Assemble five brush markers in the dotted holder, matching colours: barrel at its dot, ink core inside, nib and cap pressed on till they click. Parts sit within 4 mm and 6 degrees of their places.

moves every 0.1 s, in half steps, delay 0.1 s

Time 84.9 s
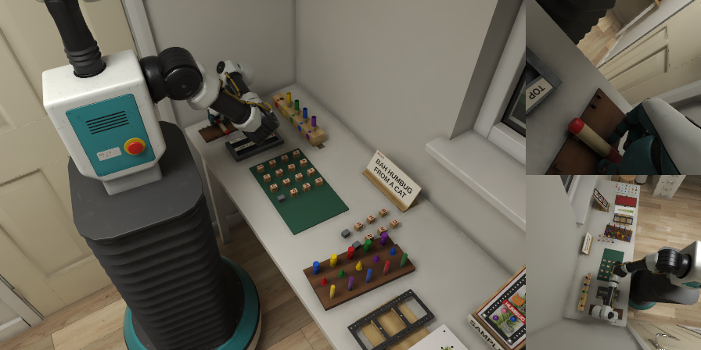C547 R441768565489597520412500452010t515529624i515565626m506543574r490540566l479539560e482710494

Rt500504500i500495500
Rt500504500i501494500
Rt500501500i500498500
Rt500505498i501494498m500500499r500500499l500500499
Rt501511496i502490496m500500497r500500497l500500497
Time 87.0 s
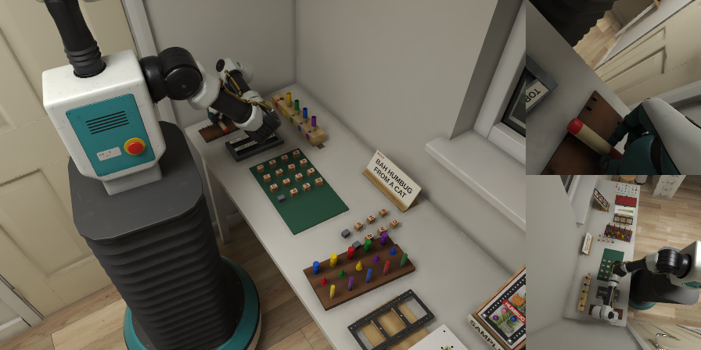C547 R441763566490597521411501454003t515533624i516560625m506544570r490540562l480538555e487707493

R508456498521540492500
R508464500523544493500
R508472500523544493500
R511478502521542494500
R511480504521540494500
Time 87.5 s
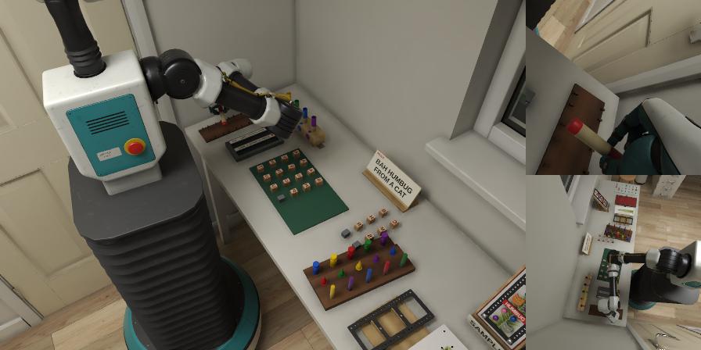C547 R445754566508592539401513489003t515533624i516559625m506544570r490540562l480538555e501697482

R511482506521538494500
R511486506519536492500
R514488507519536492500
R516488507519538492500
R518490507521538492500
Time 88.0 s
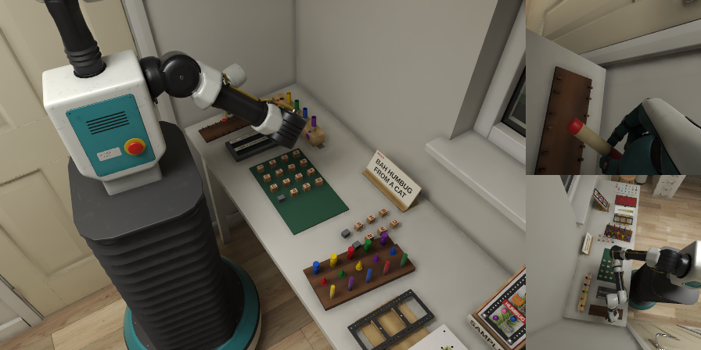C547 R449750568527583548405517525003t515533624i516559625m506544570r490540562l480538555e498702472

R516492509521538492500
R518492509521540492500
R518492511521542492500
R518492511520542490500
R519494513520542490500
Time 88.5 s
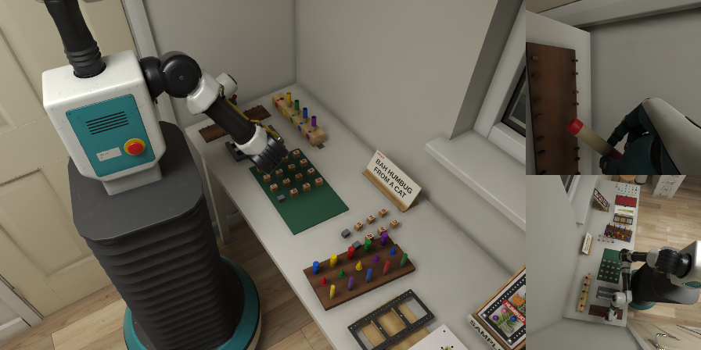C547 R455748570549573548421515559003t515533624i516559625m506544570r490540562l480538555e481716462

R521494512522542489500
R521494512522542489500
R521492514523542491500
R528490517523542491500
R541488522520540490500
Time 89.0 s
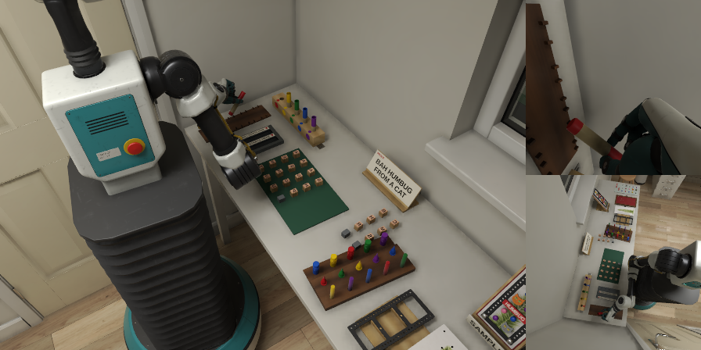C547 R462747573570560538449506586003t515533624i516559625m506544570r490540562l480538555e464724462

R565484530515528493500
R591480537
R609478543
R615478546
R616482550
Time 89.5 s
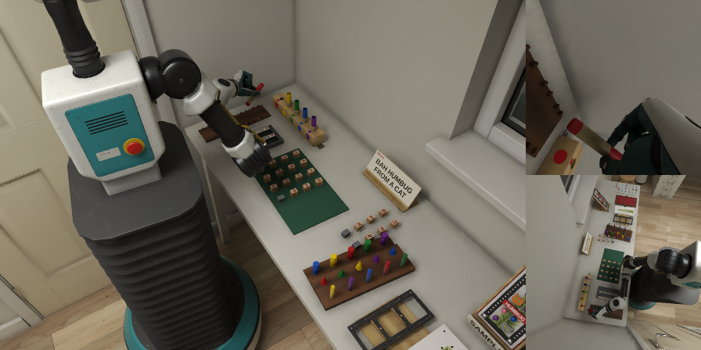C547 R484743582578555531463500593003t515533624i516559625m506544570r490540562l480538555e486713472

R612488551
R612496551
R610508551
R590530541
R563550528
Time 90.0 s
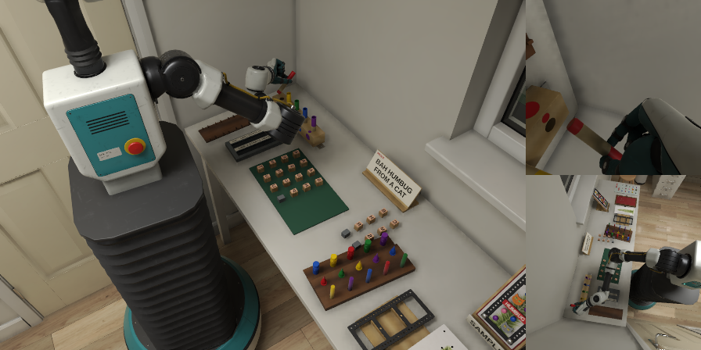C547 R513743595578555530464500593003t515533624i516559625m506544570r490540562l480538555e500699483

R531556514
R505544503
R487520495
R476498491
R471482489
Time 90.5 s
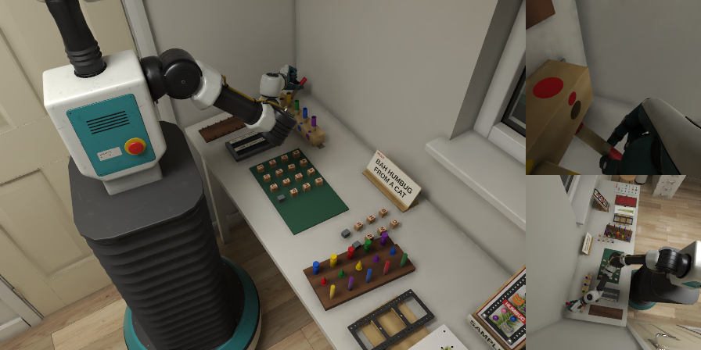C547 R518753597578554531463500593003t515533624i516559625m506544570r490540562l480538555e494704484

R471476489
R471472489500502500500
R467476488500504500500
R465480487502506500500
R463482487502510500500
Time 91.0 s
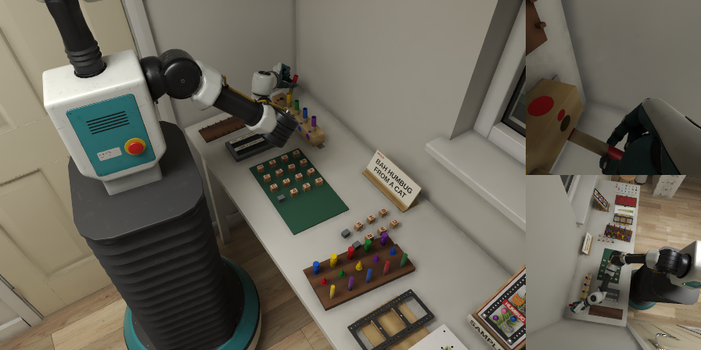C547 R510748594579554529465500594003t515533624i516559625m506544570r490540562l480538555e495704481

R463484487502514502500
R463486489504514501500
R463492487504514499500
R465492487502514500500
R471488487502514502500
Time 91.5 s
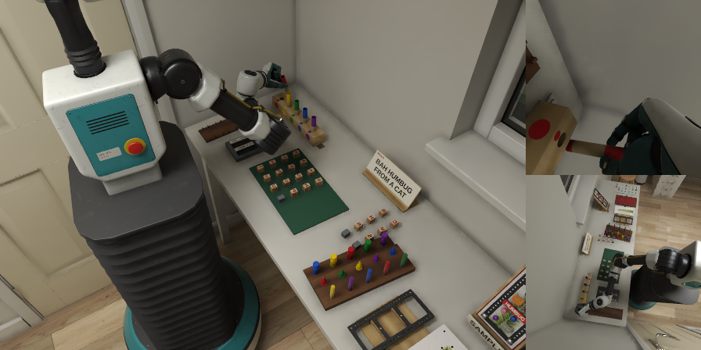C547 R502746591581554522476497597003t515533624i516560625m506544570r490540562l480538555e486711480

R482484489504512501500i501493498l500500499
R496480491502508502500
R507476493502506500500
R509482496
Rt501510497
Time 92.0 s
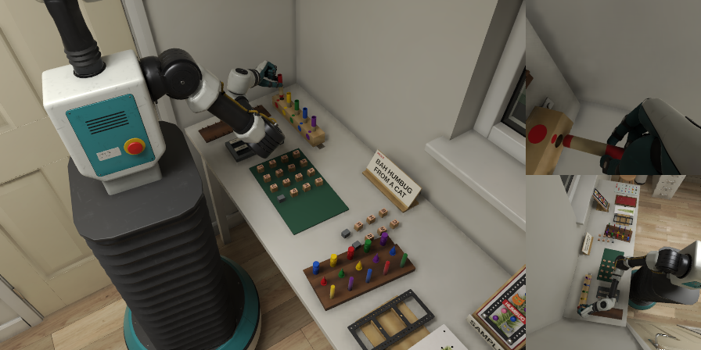C547 R500742589583554516484494599003t515534624i515561625m506544570r490540562l479538554e486712481

hold
hold
R498498498498500502500
R497502496499500506500
R497504496499500506500
R498506498
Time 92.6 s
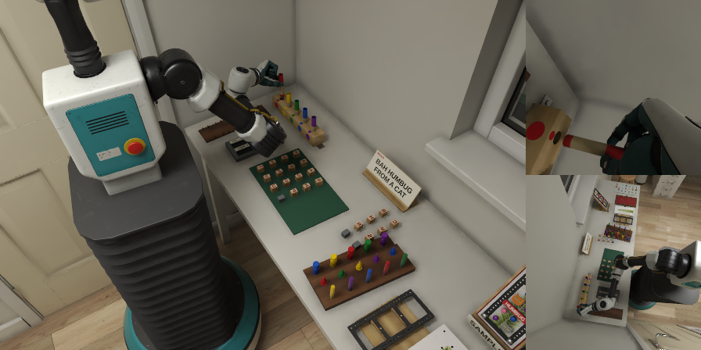C547 R500742588581556516484495599003t515534624i515561625m506544570r490540562l479538554e487711480

R498512500
R498518498
R498520498
R498522500
R498528500
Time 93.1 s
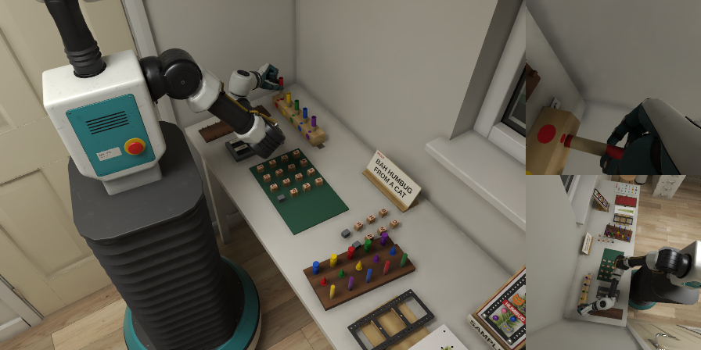C547 R500747588581557516484495599003t515534624i515561625m506544570r490540562l479538554e484713480

R498532500
R500530498
R498524498
R498512498
hold
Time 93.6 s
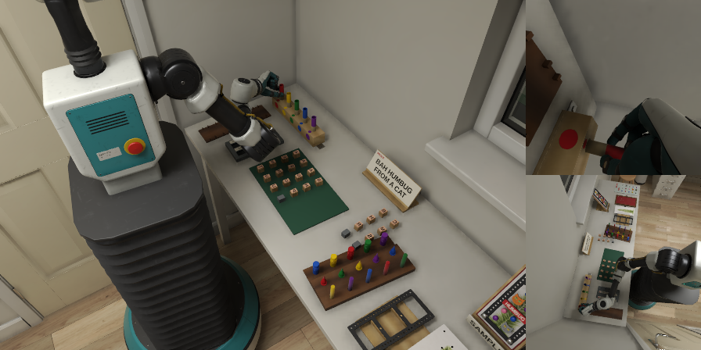C547 R500754588581557516484495599003t515534624i515561625m506544570r490540562l479538554e481715480

hold
hold
Rt501505499i501496499
Rt500501500i500499500
R496494499t500498500i500502500
R494492499t500496500i499504500
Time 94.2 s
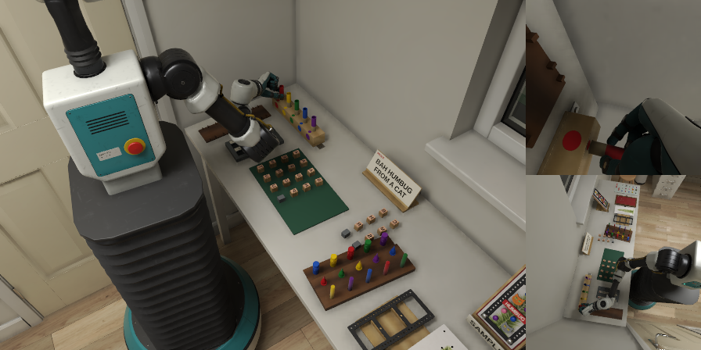C547 R500754588581557516484495599005t515533624i516562626m506544570r490540562l479538554e481715480

R483486497t500489500i499511500m500500501r500500501l500500501
R472478493t500487500i499512500m500500502r500500502l500500503
R466470493t500491500m500500502
R470464494i500503500m500500502r500500502l500501503
R481446496m500500502r500500502l500501503
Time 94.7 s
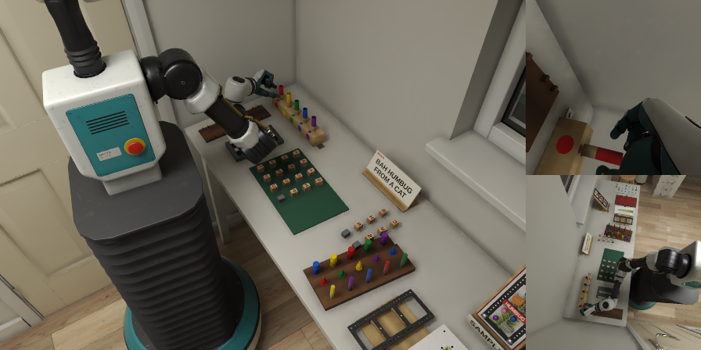C547 R494749587581557516484495599024t515520624i515575626m506543572r490540564l479538557e479716479

R491432498l500500501
R498434500r500500502l500500501
R498448500
R498470498
R498486498
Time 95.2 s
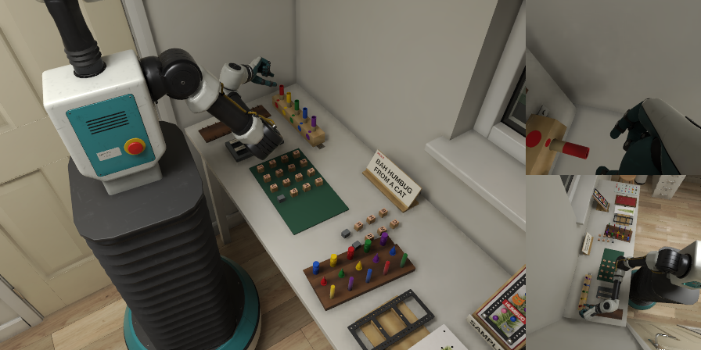C547 R493736587581557516484495599024t515520624i515575626m506543574r490540566l478539559e484713480

hold
hold
R498480500
R498460500
R498442500
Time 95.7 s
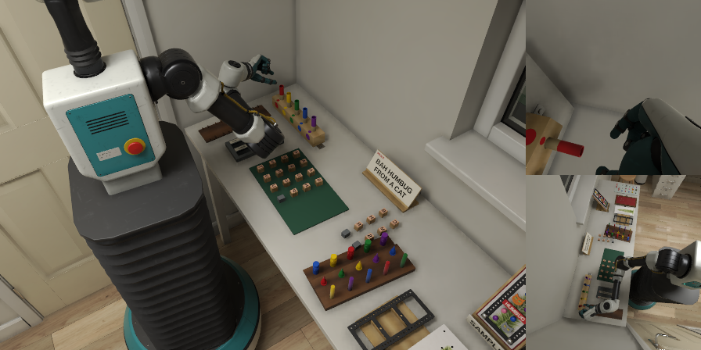C547 R493731587581557516484495599024t515520624i515575626m506543574r490540566l478539559e486711481

R498434498
R498430498
R498428500
R498428500
R498430500
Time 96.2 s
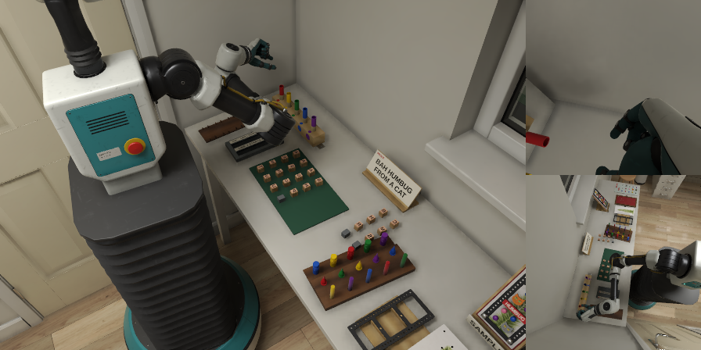C547 R493715587581557516484495599024t515520624i515575626m506543574r490540566l478539559e495702487

R498438498
R498452498
R498472498
hold
hold
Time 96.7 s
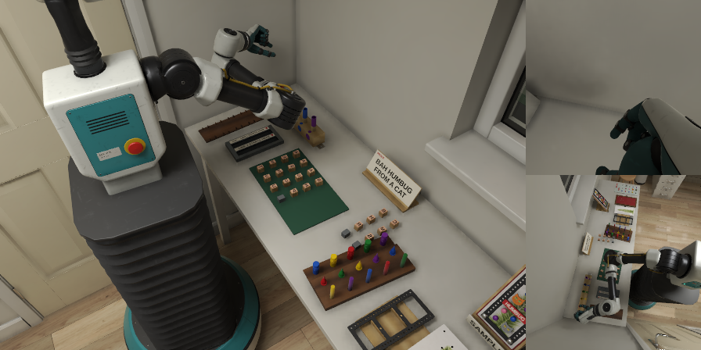C547 R493706587581557516484495599024t515520624i515575626m506543574r490540566l478539559e501694490

hold
Rt500499500i500501500m500500501
Rt500492501i501509501m499501512
Rt500481502i502520501m498513534
Rt500474500i505523500m498544548
Rt501477497i506518498m500558537
Ri507512497m502545515
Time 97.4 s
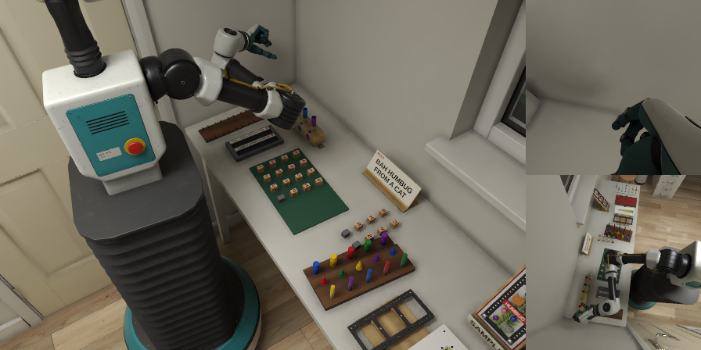C547 R493706587581557516484495599071t515497625i518598626m504569619r490540566l478539559e501694490

Ri504506498m502525501
hold
hold
hold
hold
